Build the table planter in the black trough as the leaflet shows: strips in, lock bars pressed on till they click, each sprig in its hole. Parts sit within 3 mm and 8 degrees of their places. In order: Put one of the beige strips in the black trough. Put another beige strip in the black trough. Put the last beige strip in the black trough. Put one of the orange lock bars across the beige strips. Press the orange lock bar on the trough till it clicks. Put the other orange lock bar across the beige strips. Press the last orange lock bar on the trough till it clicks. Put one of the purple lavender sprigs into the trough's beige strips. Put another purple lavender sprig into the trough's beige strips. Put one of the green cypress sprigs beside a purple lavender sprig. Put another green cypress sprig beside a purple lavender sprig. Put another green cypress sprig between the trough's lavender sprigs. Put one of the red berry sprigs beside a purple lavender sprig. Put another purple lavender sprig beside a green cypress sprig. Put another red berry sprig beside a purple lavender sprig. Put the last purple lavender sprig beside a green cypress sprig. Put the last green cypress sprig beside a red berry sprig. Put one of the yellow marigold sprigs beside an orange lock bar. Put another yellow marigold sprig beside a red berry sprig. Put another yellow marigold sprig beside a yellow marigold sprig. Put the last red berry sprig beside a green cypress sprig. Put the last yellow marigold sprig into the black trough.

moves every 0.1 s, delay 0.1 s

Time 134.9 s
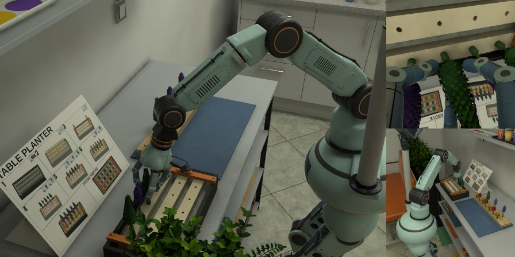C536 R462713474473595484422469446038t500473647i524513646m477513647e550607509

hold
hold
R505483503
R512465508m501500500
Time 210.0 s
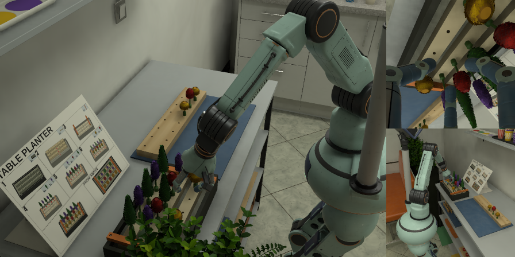C536 R491704470470594518409466526046t500469646i527515647m473516647e567594500

R520500552501495499500
R519500552501495499500
R517500553501495499500
R514501554500495499500
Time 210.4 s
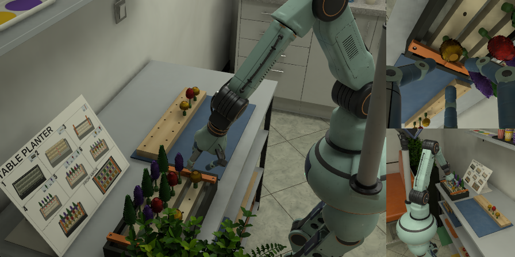C536 R500704496469594515407467517046t500469646i527515647m473516647e575585513

R511501555501495499500
R509500555501495499500
R505500554501495498500
R502500554501495497500
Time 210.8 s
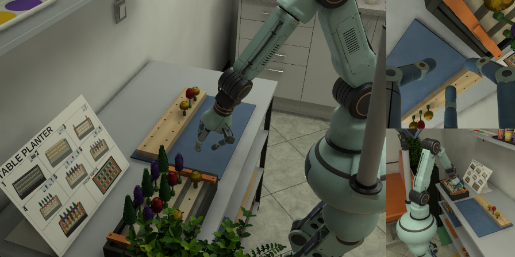C536 R505704520469594513406468509046t500469646i527515647m473516647e581580524

R499501555501495497500
R497501555500495497500
R494502555500494498500
R491504554501494500500
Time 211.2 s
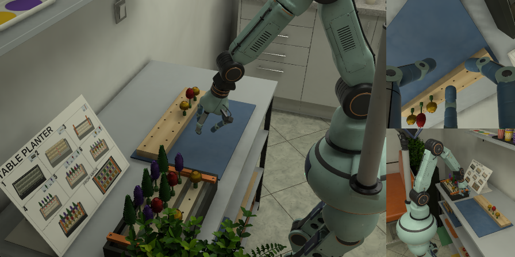C536 R505705541472595511404471503046t500469646i527515647m473516647e581580533

R487505553501494501500
R485506552501495502500
R484507553502495502500
R484507553502494502500
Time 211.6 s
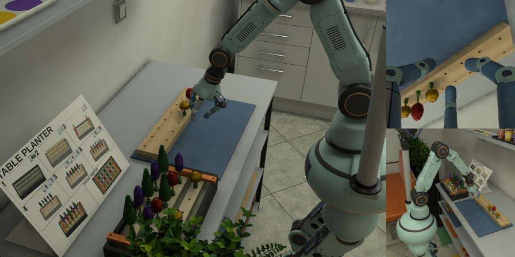C536 R498707567469595508405470495046t500469646i527515647m473516647e576584542

R483507552502494502500
R483507552501495501500
R483507552501495501500
R484506549501495501500
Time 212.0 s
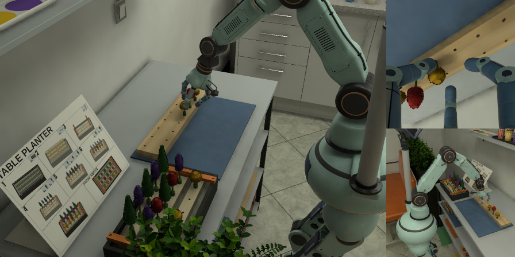C536 R492710588467594507406468487046t500469646i527515647m473516647e570591554

R490504530501497500500
R497501510
hold
hold
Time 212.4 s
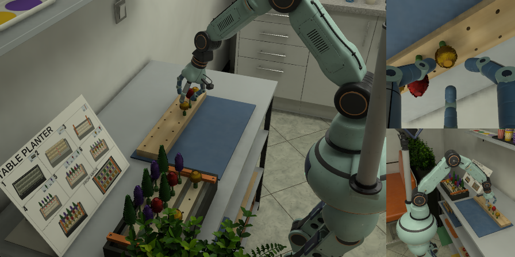C536 R488712601467594506407468482046t500469646i526515647m473516647e566597561

hold
hold
R499512500
R498523500500500501500
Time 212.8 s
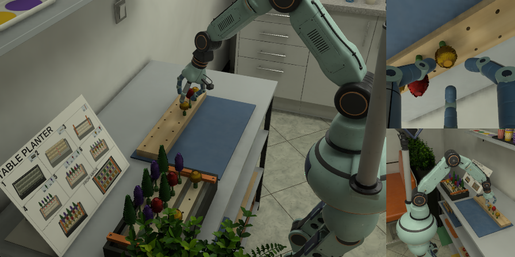C536 R488712601467594506407468482046t500469646i526515647m473516647e566597561

R498526500
R499522500
R500514500
hold
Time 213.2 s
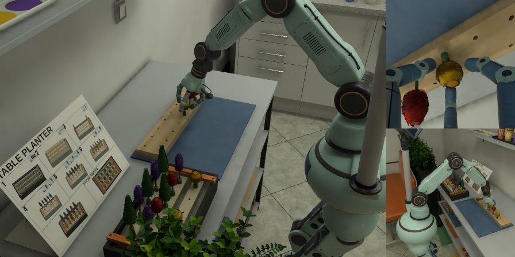C536 R487722601466594506407468482046t500469646i526515647m473516647e562602564

hold
Rt500504500i495497500m505497500
hold
Rt500504500i495497500
Rt500504501i495497500m505497500
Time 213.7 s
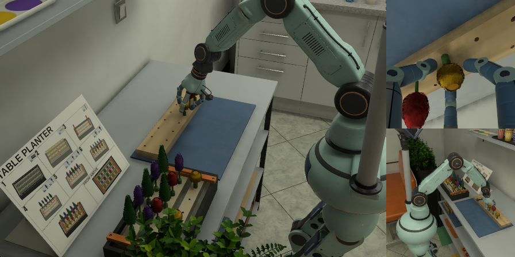C536 R487723601466594506407468482039t500472646i523514647m476514647e561602564

Rt500504501i495497500m505497500
Rt500501500i498499499m501499499
Rt500504498i494496497m505497497
Rt500507496i490494495m509494495
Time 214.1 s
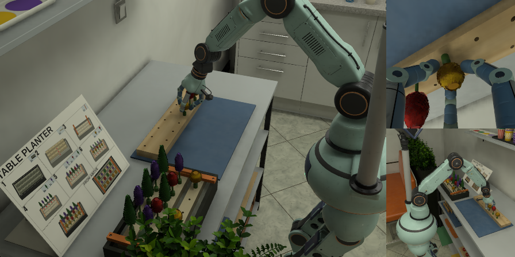C536 R487723601466594506407468482034t500474648i521512648m478513647e561602564

Rt500509496i488493494m512494495
hold
hold
R500487500
